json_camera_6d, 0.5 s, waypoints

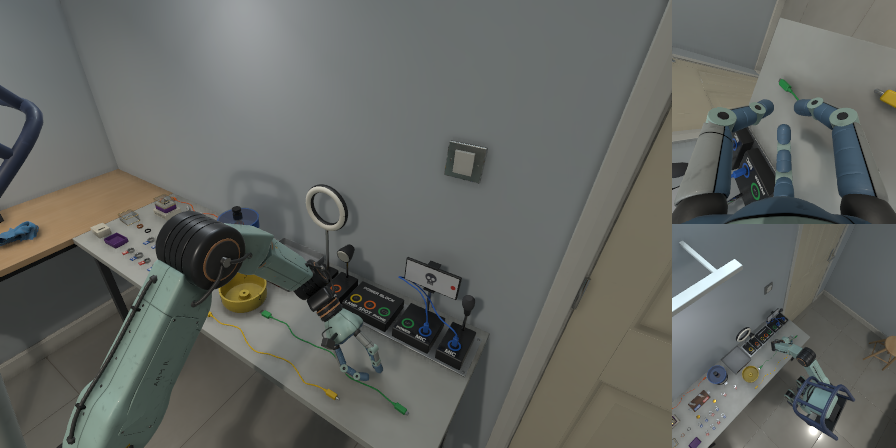R 83 332 855, 60 80 -11, -45 44 78, 28, tips 0 -22 147, 19 11 146, -19 11 147. Base. Camera 818, -1 -84 -54
{"arm": {"position": [0.083, 0.332, 0.855], "rotation": [-0.665, 0.416, -0.620, -0.450, 0.440, 0.777], "gripper": 0.028, "thumb": [0.000, -0.022, 0.147], "index": [0.019, 0.011, 0.146], "middle": [-0.019, 0.011, 0.147]}, "base": [0.000, 0.000, 0.000]}

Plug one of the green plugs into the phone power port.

{"arm": {"position": [0.114, 0.362, 0.842], "rotation": [-0.654, 0.421, -0.628, -0.457, 0.442, 0.772], "gripper": 0.028, "thumb": [0.000, -0.022, 0.147], "index": [0.019, 0.011, 0.146], "middle": [-0.019, 0.012, 0.147]}, "base": [0.000, 0.000, 0.000]}
